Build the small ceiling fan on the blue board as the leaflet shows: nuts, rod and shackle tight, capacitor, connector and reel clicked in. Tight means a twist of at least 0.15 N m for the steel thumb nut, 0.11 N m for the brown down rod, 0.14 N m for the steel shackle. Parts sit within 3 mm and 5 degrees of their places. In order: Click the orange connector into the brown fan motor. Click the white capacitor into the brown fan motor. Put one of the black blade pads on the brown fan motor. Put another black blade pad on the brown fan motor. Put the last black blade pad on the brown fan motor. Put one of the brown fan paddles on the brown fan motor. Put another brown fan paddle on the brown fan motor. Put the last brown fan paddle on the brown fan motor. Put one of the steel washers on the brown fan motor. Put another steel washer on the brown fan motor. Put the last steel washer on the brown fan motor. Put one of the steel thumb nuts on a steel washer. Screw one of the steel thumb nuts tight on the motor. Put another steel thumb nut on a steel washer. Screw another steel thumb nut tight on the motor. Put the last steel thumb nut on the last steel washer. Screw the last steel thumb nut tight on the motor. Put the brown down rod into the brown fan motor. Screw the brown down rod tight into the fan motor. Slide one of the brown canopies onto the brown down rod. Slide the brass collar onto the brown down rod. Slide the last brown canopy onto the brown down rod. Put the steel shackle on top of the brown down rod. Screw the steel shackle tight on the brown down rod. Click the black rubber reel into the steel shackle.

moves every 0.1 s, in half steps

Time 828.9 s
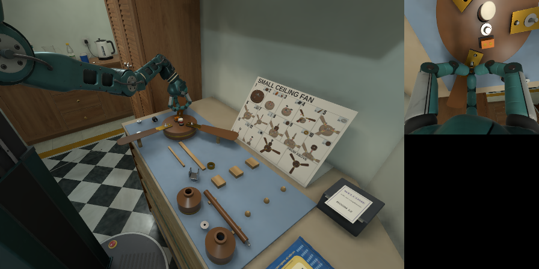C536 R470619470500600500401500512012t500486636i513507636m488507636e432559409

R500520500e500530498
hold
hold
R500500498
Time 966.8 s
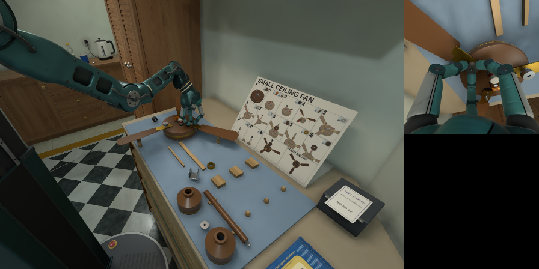C536 R488620444500600500405500531018t500483651i515509651m486508652e439562393

R500498498500584500500t500519490m524486484
R500500500498574500500
R498500500498548500500t500514493i482489489m519489488
R498498498500520500500t500512494i484491491m516490490
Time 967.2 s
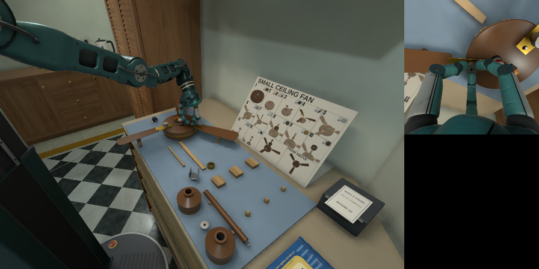C536 R488620443500600500441500581017t500483651i516509651m486508652e445547402

hold
hold
R498498500500498500500t500512494i485491491m516491491
R498498500500496500500t500505498i493496497m507496497
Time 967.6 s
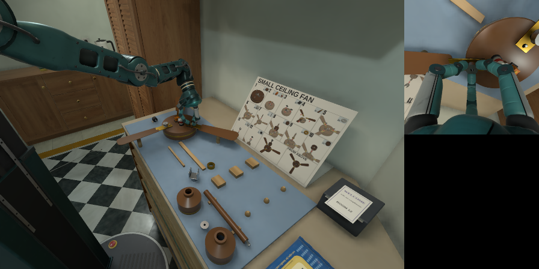C536 R488620443500600500443500582018t500483651i516509651m485508652e445547402

R498498500500490500500t500499500i501500500m499500500
R498498500500482500500t500499500
R500498500500452500500t500499500i501501500m499501500
R500500500500422500500t500498500i502501500m499501500
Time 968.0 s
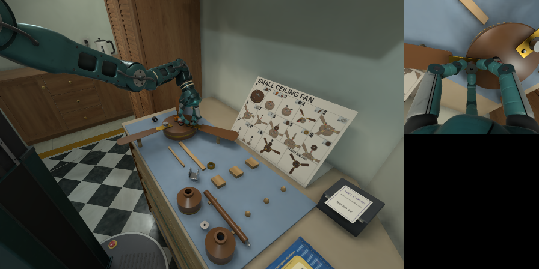C536 R488620444500600500429500570022t500481652i517510652m484509652e443553399

R500500498500402500500t500497500i503502500m497502500
R500500498500390500500t500497499
R500500498500384500500
R500500498502382500500t500498500m498501500
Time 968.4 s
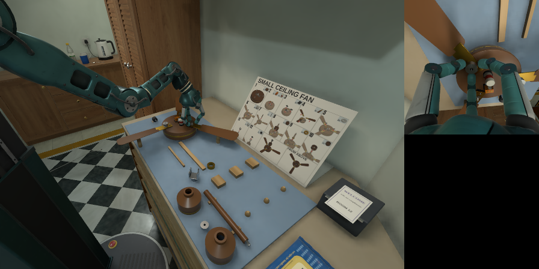C536 R487620444499600499401500510028t500478652i520512652m481511652e437568387

R502500498502408498500m498501500
R502500500502454498500i501500500m498501500
R502500500500488500500t500499501
hold
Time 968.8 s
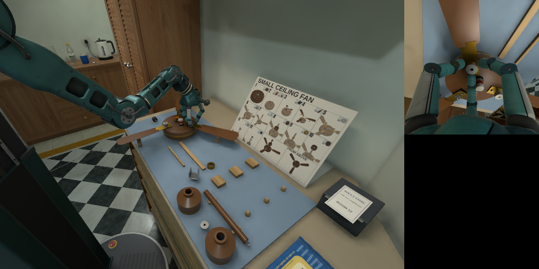C536 R488620443501600500409500459032t500476652i521512652m479512652e436573381

hold
R498500500500502500500t500505500i497498500m504498500
R498500500500504500500
R500500500500504500500t500505500i497498500m504498500
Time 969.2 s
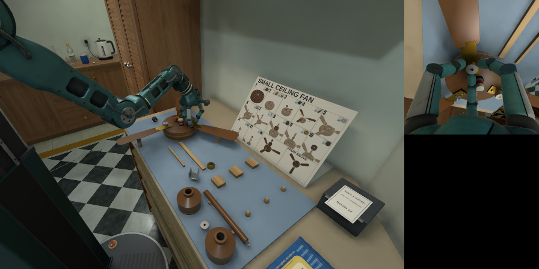C536 R488620444500600500409500459028t500478653i520511652m480511652e436573382

R500500500500506500500t500505500i496498500m504498500
R500500500500510500500m504498500
R500502500500520500500t500501500i499500500m501500500
R498502498500556502500t500509495i490494494m511494494
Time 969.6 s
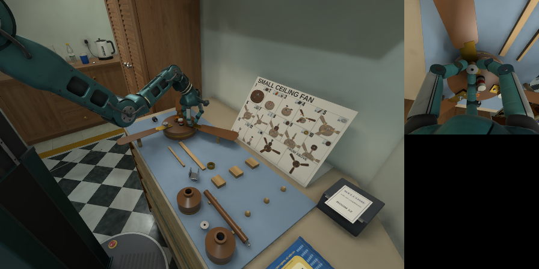C536 R488620444500600500406500465021t500482653i517510653m484509653e436572383

R498504498500594502500t500516491i480489488m520489487
R500502500500612500500t500518491i480489488m520488487
R500500502498614498500t500517491i480488488m521488487
R500498502498600498500t500519490i478487486m523487485
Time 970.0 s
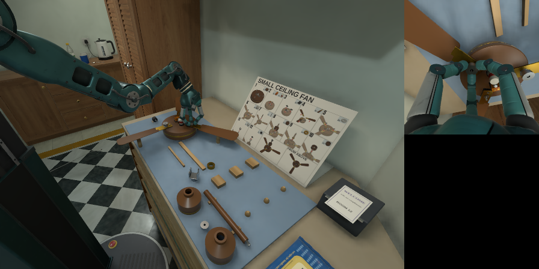C536 R488621443500600500409500541018t500483652i515509651m485509651e439562393

R500498502500584500500
R500500502500574500500
R500498502500550500500
R500498500500522500500
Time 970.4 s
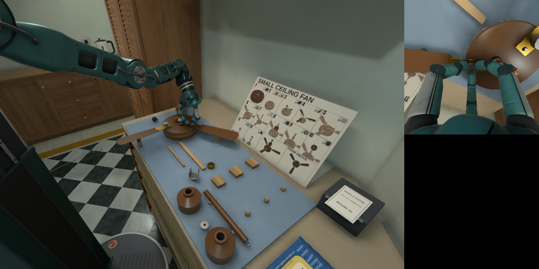C536 R487621443501600500439500579018t500483652i515509651m485509651e445548402

hold
R500498502500500502500
hold
hold
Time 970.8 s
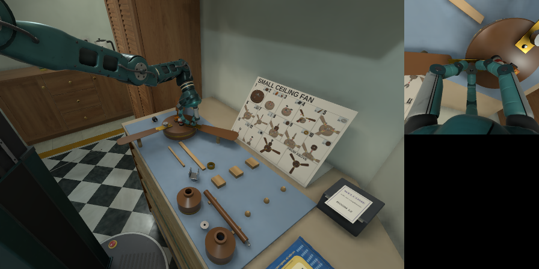C536 R487621443500600500443500582018t500483652i515509651m485509651e445546403

R500498502500498500500t500517492i481489489m520488488
R500498502500496500500t500507497i492495496m509495496
R500496500500490500500t500499500i500500501m499500500
R500496500500482500500i501500500
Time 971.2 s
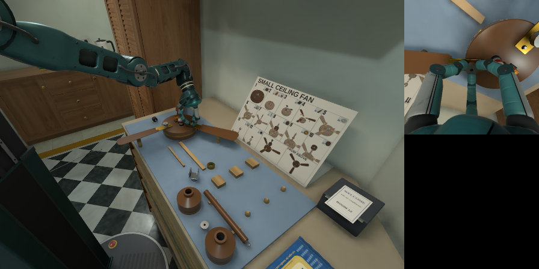C536 R487620443500600500440500580020t500482652i516509652m484509652e445548402

R500498502500452500500t500499499i501501499m499501499
R500500502500422500500t500499499i501501499m499501499
R498502498500404500500t500497499i502501499m497502500
R498502498500390500500i503502500
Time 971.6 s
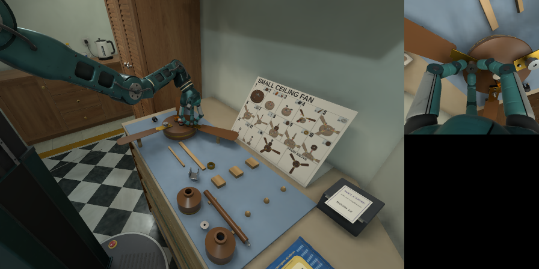C536 R487620444500600500409500541025t500479652i518510651m483510651e439561394

R499500496500384500500t500497500i502501500
R501500496502382500500t500498501i501501501m498501501
R502500498502408500500m498501501
R502500500502454498500i501501501
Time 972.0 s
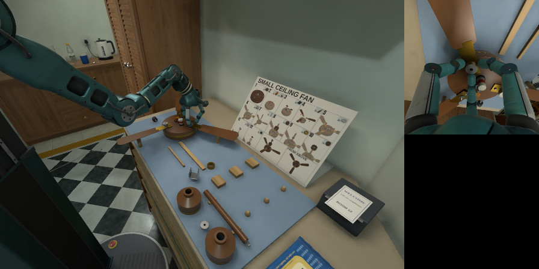C536 R487620443500600500407500464030t500476652i520512652m480511652e436572382

Rt500499500
Rm499501500
hold
hold
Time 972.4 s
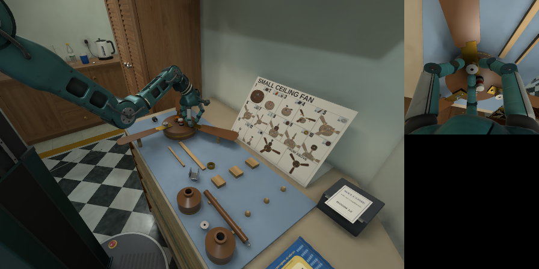C536 R488620444501600500409501459032t500475652i521512652m479512652e436573381

Rt500503500i498499500m502499500
R500500498500504500500t500505500i496498500m504498500
hold
R500500500500506500500t500505500i496498500m504498500
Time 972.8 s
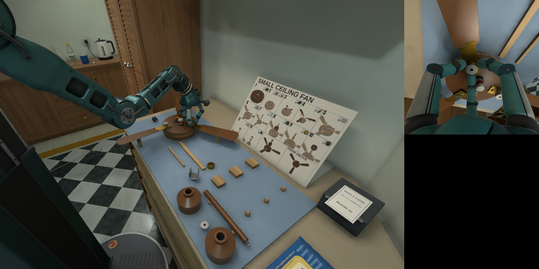C536 R488620443501600500408501460025t500479652i518511652m482511652e436573381

R500500500500510500500t500504500i496498500m504498500
R500500500500520500500t500505498i493496497m507496497
R500502500498556502500t500512494i484491491m516491491
R500504500498594502500t500517491i478487486m522487486
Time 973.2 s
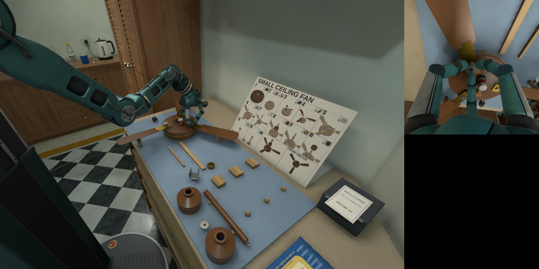C536 R487620443500600500402500480019t500482652i515509652m484509652e436571384

R500502500500614500500t500517491i479488487
R500500500500614498500t500518490i478487485m523487485
R500500500500600498500t500519490i477487485
R500500500500580500500
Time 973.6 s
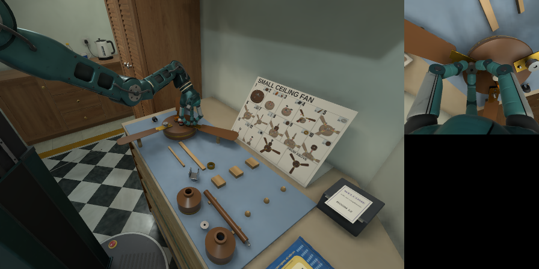C536 R487621443500600500417500557018t500483651i515508651m485509651e440559396

R500500502500570502500t500519489i476486484m524486484
R500500500500550502500t500516492i481489488m520488488
R500500500500522500500t500514493i483490490m517490490
Rt500513493m517490490
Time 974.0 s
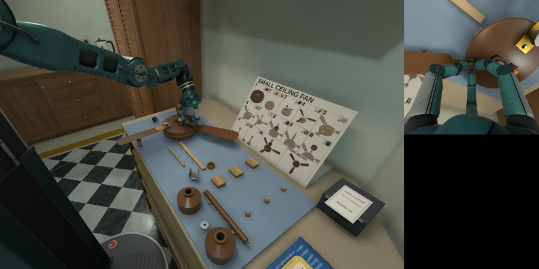C536 R488621443500600500443500582018t500483652i515509651m485509651e445547402

Ri483490490
R500500500500500500500t500513494i485491491m515491491
Rt500506498i493496497m507496497
R500498500500496500500t500499500i500500501m500500501
